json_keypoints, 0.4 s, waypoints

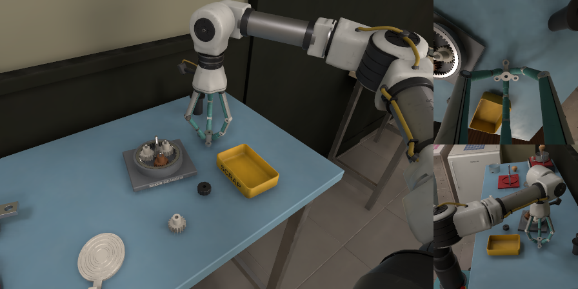R 618 -180 30, 0 0 -100, -2 -100 0, 18, tips 0 -15 198, 14 8 198, -14 9 199. Camera 56 133 521, 66 -40 -63, -49 -87 4
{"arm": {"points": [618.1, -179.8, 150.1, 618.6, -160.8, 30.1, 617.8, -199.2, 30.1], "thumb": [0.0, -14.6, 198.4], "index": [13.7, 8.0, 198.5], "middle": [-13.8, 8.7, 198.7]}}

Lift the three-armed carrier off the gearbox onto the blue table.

{"arm": {"points": [617.8, -179.2, 135.8, 618.3, -167.6, 15.8, 617.7, -191.5, 15.8], "thumb": [0.0, -5.6, 196.3], "index": [2.5, 1.8, 194.2], "middle": [-0.9, 0.6, 193.7]}}
